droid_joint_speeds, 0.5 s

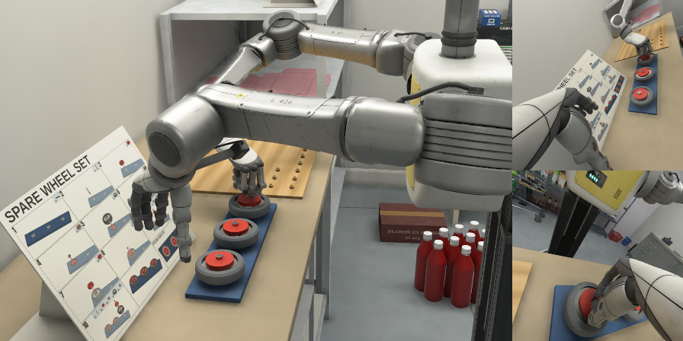R joints 88 44 -99 90 -43 67 79, 490 -38 68, 0 -2 -100, -82 57 -1, 0, tips 18 40 123, 20 62 124, 7 48 68, -11 46 60. L joints 63 111 -58 121 123 -50 -23, 501 443 231, 0 0 -100, -71 70 -1, 104, tips 9 10 133, 25 -112 135, 6 -113 135, -11 -113 131. Torso joints 658. Base. Camera 186 1227 708, 20 -89 -41, -98 -20 -4

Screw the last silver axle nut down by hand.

[0.23, 0.34, -0.39, 0.57, -0.21, -1.28, 1.49, 1.00, 0.000, 0.000, 0.000, 0.000, 0.000, 0.000, 0.000, 0.000, 0.000, 0.000, 0.000, 0.000, 0.00, -0.01, 0.00, -0.01, 0.00, -0.01, 0.00, 0.00, 0.000, 0.000, 0.000, 0.000, 0.000, 0.000, 0.000, 0.000, 0.000, 0.000, 0.000, 0.000, -0.003, 0.000, 0.000, 0.000]
